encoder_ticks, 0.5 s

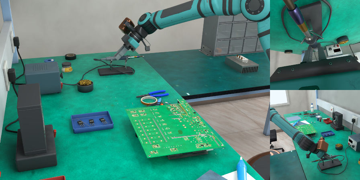R joints 59 26 86 49 51 -82, 646 -718 83, 70 -3 -71, 5 100 0, 18. Camera 1001 706 582, -27 -86 -42, -96 30 1
2719,2342,3022,2602,2633,1114,18

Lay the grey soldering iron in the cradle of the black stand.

2717,2343,3030,2599,2619,1112,0
